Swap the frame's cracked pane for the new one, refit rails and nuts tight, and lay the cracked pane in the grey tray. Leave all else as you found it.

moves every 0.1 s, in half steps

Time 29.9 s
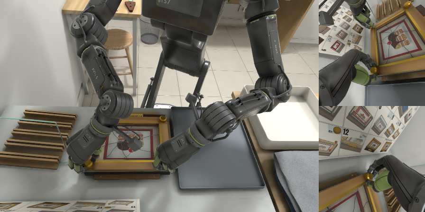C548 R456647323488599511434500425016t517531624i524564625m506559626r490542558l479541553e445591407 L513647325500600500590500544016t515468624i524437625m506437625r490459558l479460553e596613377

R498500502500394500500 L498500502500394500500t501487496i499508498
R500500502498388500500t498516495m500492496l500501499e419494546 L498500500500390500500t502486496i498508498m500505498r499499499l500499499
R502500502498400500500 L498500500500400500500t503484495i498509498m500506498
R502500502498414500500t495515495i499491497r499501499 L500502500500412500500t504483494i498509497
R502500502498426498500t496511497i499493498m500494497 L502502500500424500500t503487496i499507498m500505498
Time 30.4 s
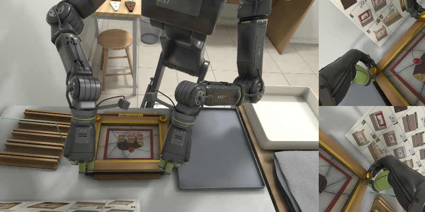C548 R456648323483598497521500402014t521533624i523566626m506558626r490543556l478542551e426590418 L513647326499600500517500598016t513469624i524438625m506437625r490457556l478458551e581624386

R504500501498456498500t499504499i500498499m500498499r500499500 L502502500500456498500t501495499i500502499m500501499
R504500501498492500500t501499500i500501500m500501500r501499501 L502502500502494498500t500501500i500498500m500498500
R506500501500536500500t501497500i500503500m500503500e518528500 L502500502502538498500t500503500i500496500m500496500
R504500499500570500500t501495500i500505500m500505500e540546494 L502498502500572498500t500504500i500494500m500494500
R504498499500590502500t495503499i500497499m501496498r499498509l501497508 L502498502500590500500t503494499i499503499m500501500r500502510l501503508
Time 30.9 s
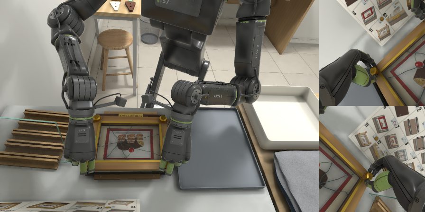C548 R456648323484599497514500401021t520529624i523569626m505562626r491542557l478542551e428594418 L513647325500600500525500597024t513472624i524434625m506433624r490457556l478458551e583624386

R502498500500606502500t496511498i500492499m500491497r499498507l501498506 L500498502500606500500t503486497i499508499m500506499r500502507l501502506
R498498498500614502500t498518496i499489498m500488496r499500502l500499502 L500496502500614500500t503481495i498511498m500510498r500500502l501501502
R498496500500612502500t501518495r500500497l500500498 L500494500500610500500t501483495r500500497
R498496502500602502500t502518495r500500497l501501498e595466443 L500494498500598502500r500500497l501499498
R498496502498562502500t503518494r500501497l501501498 L500494500499560504500r500499497l500499498
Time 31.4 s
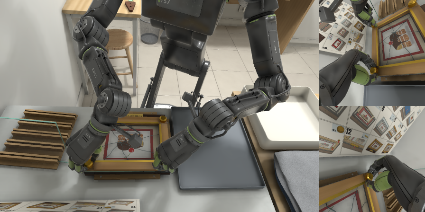C548 R456647323490599513426501433016t516530624i523563625m506560626r490540561l479540555e450593406 L513647326501600500594499534016t516468624i523437625m506436625r490459560l479460555e596612375

R496496503498514502500r500501497l500501498e512484487 L498494500498512502500r500499497l500500498
R497498505498462500500l500500498 L498496502500460500500t499484495l500500498
R498500502498420500500r500501498l500500498e418510539 L498498502500420500500r500499498l500499498
R498500502498398500500 L498500500500398500500
R500500502500388500500 L500500500500386500500e443552540
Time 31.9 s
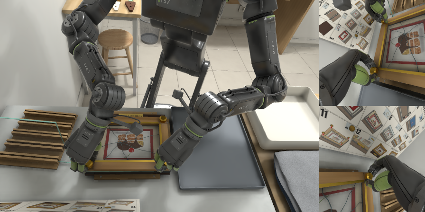C548 R456647323484599507461500408015t520531624i523564625m506559626r490542557l478541552e437593412 L513647326500600500571500570016t514468624i523438625m506436625r490458557l478459552e594616380

R500500502498394500500t498516495i499493498r500501499l500501499 L500500500500394500500
R502500502498410498500 L502502500500408500500
R502500502498420498500e468482514 L502502500500420498500
R502500502498446498500 L504502499500446498500
R502500502498478500500 L504502499502476498500
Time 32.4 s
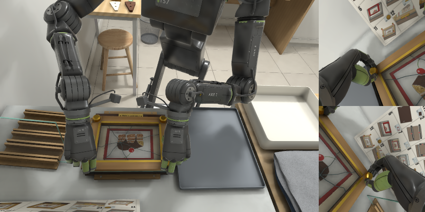C548 R456648323484599494535500407015t521532624i523565625m506559626r490543556l478542551e425590418 L512647326499600499503501600016t514468624i523438625m506436625r490458557l478459552e577625387

R504500501500494500500
hold
hold
R505500503500502500500t496514496i500492498m500493497 L504502499500504498500t502486495r500499499l500500499
R507500503500510500500t498506498i500496499m500497498 L506500501500510498500t501493498i500503499m500503499
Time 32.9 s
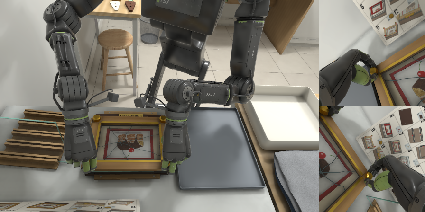C548 R456648323485599493540499408015t521532624i523566625m506559626r490543556l478542551e425589419 L512647326500600499497501600016t514468624i523438625m506436625r490457556l478459551e576625387

R506500501500538500500t500499500i500501500m500501500e524532499 L506500501500540500500t500501500i500499500m500499500r500501500l500500501
R504500501502570502500t501497500i500503500m500502500e546550495 L504498499502572500500t499502500i500497500m500497500r500501501l500500501
R504498501502590502500t496504499i501499499m500496498r500497509l501497508 L504496499502590500500t500495499i500502500m500501500r500503510l501502508
R502498500500606502500t497511498i500494499m500491497r500498507l501498506 L502496500500606500500t501488497i499506499m500505499r500501507l501502506
R498498498500616502500t498517495i500491498m499487495r500500502l500500502 L500496502500614500500t502482495i499510498m500509498r500500502l501500501
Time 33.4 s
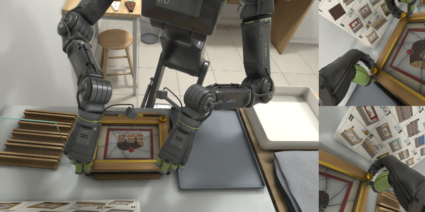C548 R457647323484599504477501403018t517530624i523565625m507562626r490540563l479539557e436597415 L513647326501600500559499580018t515469624i524436626m506436625r490460563l479461557e591619382

R498496500500612502500t501517495r500500497l501501498 L500496502500610502500i499510497r500500497
R498496502500600502500t503518495r500500497l501501498e593464443 L500496500498598502500t501483495i499511497r500500497
R497496505498562502500t504518495r500500497l500501498 L500494500498558502500m500507497r500500497l500499498
R497496505498514502500l500500498e510482488 L498494502500512502500l500499498
R497498505500460502500t504517494i498495499r500501497l500500498 L498496502500460500500r500499497l500499498
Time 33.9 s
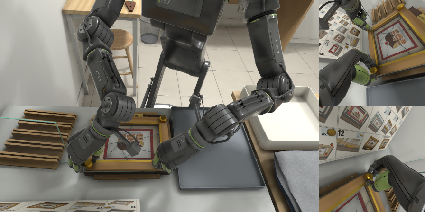C548 R457647323490599513422500437015t517531624i524563625m505560626r490541559l479541553e452592405 L513647325500600500596500529016t516468624i525437626m506437625r490459559l478459554e596610374

R498498502500420500500 L498498502500420500500t499487496i498508497m500505498l500499498
R498500502498398500500e408510549 L498500502500398500500t500488496i498507497m500504498r500499498e473546538
R500500502498388500500i499492498m500491496r499501499l500501499 L500500502500388500500t501487496i498508497m499505498l500500499
R500500502498394498500 L500500500500394500500t503484495m499507497r499499499l500500499
R502500502498408498500t497515496l500501499 L502500500500408500500t503484495i498509497
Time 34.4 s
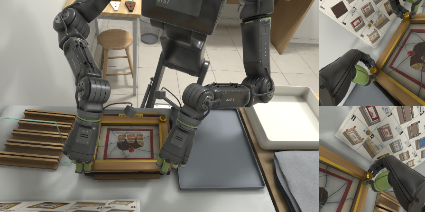C548 R456648323483599500501500400014t522532624i523565625m505558626r490542556l478541551e430594417 L512647326499600500537500593016t514468624i525438625m506437625r490458556l478458551e587621384

R502500502498418498500t498513497i499493498m500493497e468480512 L502500500500418500500t503486496i498508498m500506498
R504500501498448500500t499505499i500497499m500497499 L504500499500446498500t501494498i499503499m500502499
R504500501498484500500t500499500i500501500m500501500 L504500499500484498500t499501500i500499500m500499500r501500500
R504500501500526500500t500497500i500502500m500503500e516522499 L504500499500528498500t499503500i500497500m500497500
R504500501502566500500t500496500i500504500m500505500l500500501 L502498502500566498500t500504500i500495500m500495500
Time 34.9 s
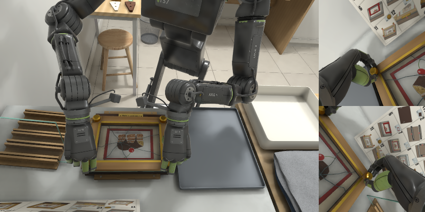C548 R456648323484598494531500405018t521530624i523567626m505560626r490542556l478542551e427592419 L512647325500600500507500600020t514471624i524436625m506436625r490458556l478458551e579624386

R504498501500588500500t494500500i500499500m501498499r500498510l501497509 L502496502500588500500t501496499i499502499m501500500r500502510l501503509
R502498500500604500500t495507499i500495499m501496498r500498509l501497507 L502496502500604500500t502489498i499507499m500505499r499502508l501503507
R500498498500614502500t497514496i500491498m501490496r500499504l501499503 L500496502500612500500t502482496i498510498m500509498r499500503l501501503
R498496498500612502500t500517495i499492498m500488495r500500497l501501497 L500496500500610502500t501482495i499509498r500500497l501500498
R498496500500604502500t502517495r500500497e599470442 L498494500501602504500t501484495r500500497
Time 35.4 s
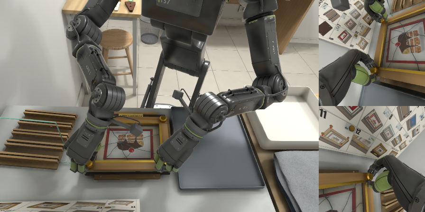C548 R456648323486599509451501413016t515531624i524564625m507561626r490540563l479539557e445596410 L513647325501600500579499561017t515468624i524436625m506437624r490459563l479460557e596613377

R498494502498570502500t503517495r500500497 L498494502499568504500i499510497r500500497l500500498
R497496505498526502500t505517495r500501497l500500498e521478482 L498494502498522502500l500500498
R497496505500470500500i499496499l500500498 L497496505500468500500t501486495i498509497r500499497l500499498e488528523
R499498504500422500500 L497498505502422500500t500489497i498507498m500503499l500499498
R501498504498396500500m499491496r500501498l500501498 L499500504500396500500r500499498l500499498e468552547
